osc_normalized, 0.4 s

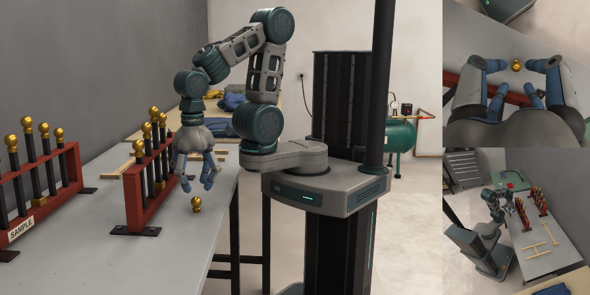R 416 -100 85, 0 0 -100, 96 27 0, 55, tips 0 -37 158, 37 0 158, 0 37 157, -36 0 157. Base. Camera 1070 697 452, -66 -70 -26, -72 69 -3

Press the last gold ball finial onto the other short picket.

[0.002, 0.005, -0.078, 0.000, 0.000, 0.000, 0.31, 0.000, 0.000, 0.000, 0.000, 0.000, 0.000, 0.000, 0.000, 0.000, 0.000, 0.000, 0.000, 0.000, 0.000, 0.000]
